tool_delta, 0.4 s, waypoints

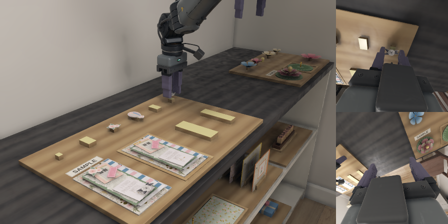R 288 158 1221, 0 100 0, 84 0 55, 94. L 15 372 1005, 0 100 0, 60 0 80, 40. Base. Camera 1224, 0 40 91, 100 -1 0

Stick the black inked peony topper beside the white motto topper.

R499500500 L396389485500500499496 B500500500
